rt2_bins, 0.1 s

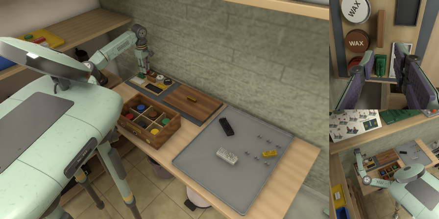R 799 99 104, 0 0 -100, -97 23 0, 31. Base. Camera -213 -560 864, 64 35 -69, 41 -91 -8

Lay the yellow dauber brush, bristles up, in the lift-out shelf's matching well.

0 120 111 129 128 129 133 187 128 128 128
